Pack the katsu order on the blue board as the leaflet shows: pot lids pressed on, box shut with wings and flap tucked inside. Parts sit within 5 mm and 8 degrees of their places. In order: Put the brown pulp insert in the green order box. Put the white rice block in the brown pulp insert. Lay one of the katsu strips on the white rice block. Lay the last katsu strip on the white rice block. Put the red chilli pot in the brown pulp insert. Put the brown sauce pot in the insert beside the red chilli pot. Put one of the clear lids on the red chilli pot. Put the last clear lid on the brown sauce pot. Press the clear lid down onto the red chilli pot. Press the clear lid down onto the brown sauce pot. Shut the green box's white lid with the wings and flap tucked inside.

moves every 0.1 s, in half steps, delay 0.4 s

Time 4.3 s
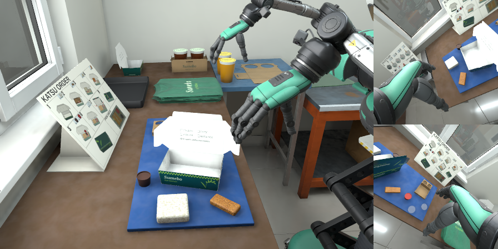C529 R538571503500600499400500492096t515488623i521606624m504606625r487607622l472604602e637543540 L539574377501600500600499507096t515512623i521394624m504394625r487393622l472396602e598556306

hold
R502494501 L502494501
R503480499e495502506 L503480499e496502507
R503464499499500502500e491496509 L504462500499500502500e496498512
R504450500e491484509 L504450500e499486515
R504444502e493468505 L504446500e501478516
R502446501e497452501 L500448500e503472515
R500452500e505442498 L498452499e507468513
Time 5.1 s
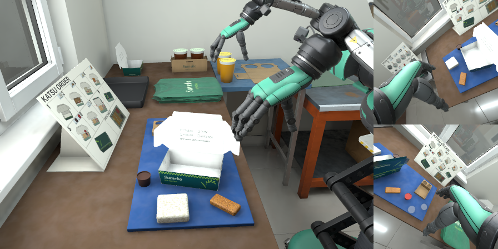C529 R538568503500600499400500492096t515488623i521606624m504606625r487607622l472604602e636544541 L539571377500600500600500507096t515512623i521394624m504394625r487393622l472396602e597556307

R498456499e508438497 L498456499e508468511
R500454500e509434496 L500456500e506468510
R500460500e508442497 L500462500e506472510
R500462500e506442497 L500462500e506474510
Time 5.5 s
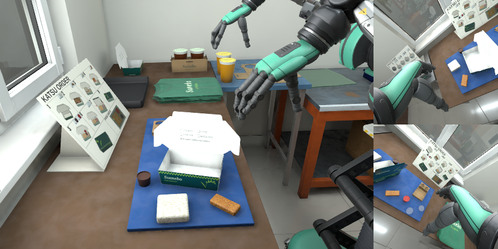C529 R539556503500600499400499492096t515488623i521606624m504606625r487607622l472604602e635537542 L540560378500600500600500507096t515512623i521394624m504394625r487393622l472396602e597552310

R498460499e506440497 L498458499e505472512
R498460499e505440496 L498460499e504474513
R498466499e504446497 L498468499e504480513
R497478501e501458498 L499480502e504490513
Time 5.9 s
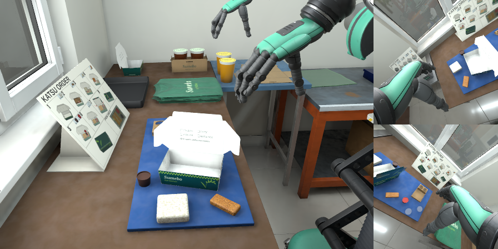C529 R539548503500600499400500492096t515488623i521606624m504606625r487607622l472604602e636524541 L540551377500600500600500507096t515512623i521394624m504394625r487393622l472396602e598545312

R497492501501500498500e498480499 L497494501501500498500e501504512
Re497498501 L498502499e499508506
hold
hold
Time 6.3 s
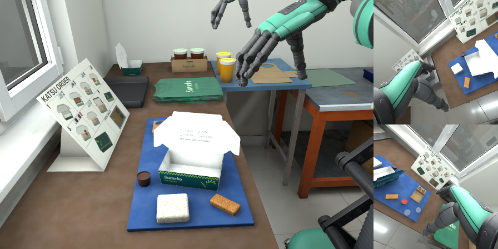C529 R538540503500600499400500492096t515488623i521606624m504606625r487607622l472604602e638511540 L539543377500600500600500507096t515512623i521394624m504394625r487393622l472396602e599540315

hold
B500499501
B503494509
R500500500 B507485524
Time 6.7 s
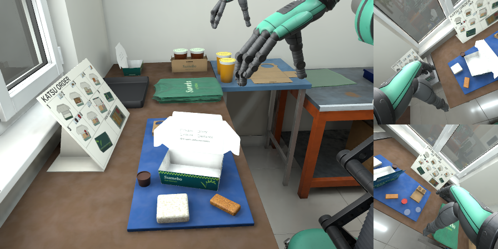C529 R538540503501600499400501492096t515488623i521606624m504606625r487607622l472604602e637509540 L539543377501600500600499507096t515512623i521394624m504394625r487393622l472396602e600541316

B512474540
B517464553
B521457563
B523454571
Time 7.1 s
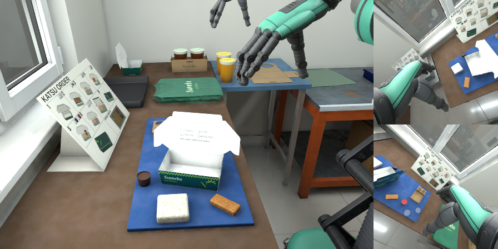C529 R536539502500600500400500491096t515488623i521606624m504606625r487607622l472604602e636509541 L540543376500600500600500509096t515512623i521394624m504394625r487393622l472396602e600541317

B524453574
B524453573
B522456568
B519462559
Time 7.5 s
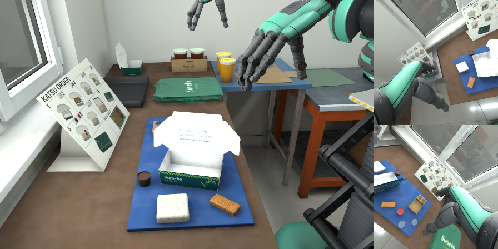C529 R515540496501600499403500475096t515488623i521606624m504606625r487607622l472604602e610509549 L538543372500600500597499525096t515512623i521394624m504394625r487393622l472396602e607541322

B515470547
B510479533
B504489517
hold
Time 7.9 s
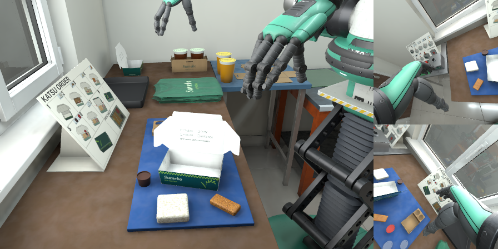C529 R490540482501600500410501455096t515488623i521606624m504606625r487607622l472604602e572509554 L538543366501600500590499544096t515512623i521394624m504394625r487393622l472396602e616541331

hold
hold
hold
hold
